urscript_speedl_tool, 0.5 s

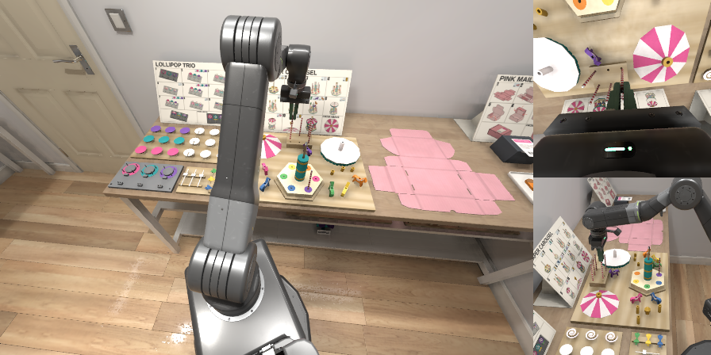R 109 499 746, 0 100 0, -99 0 13, 5. Camera 685, 0 77 64, 100 0 0

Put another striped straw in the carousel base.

speedl(in_tool([0.173, 0.086, -0.069, 0.00, 0.00, 0.00]), a=5)
rq_move(241)
